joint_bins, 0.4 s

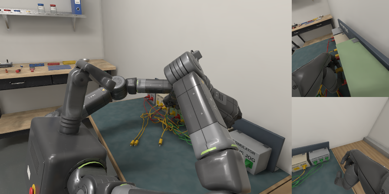R joints 163 63 -91 113 90 -111 107, 440 -312 272, 39 27 -88, 57 -82 0, 13, tips 17 27 106, 18 67 108, 6 44 75, -10 40 67, -21 39 60. L joints 128 3 -109 50 77 -99 131, 721 118 82, 37 -4 -93, -11 -99 0, 1, tips 15 -37 104, 18 -59 108, 6 -45 62, -11 -43 56, -22 -42 51. Torso joints 117. Base. Camera -39 -573 531, 57 74 -35, 79 -61 2

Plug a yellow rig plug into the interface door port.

129 128 128 128 128 127 128 36 128 128 128 128 128 128 128 128 128 128 128 128 128 128 128 131 137 129 145 128 125 135 0 124 142 137 124 113 140 128 128 128 128 128 128 128 128 128 128 128 128 128
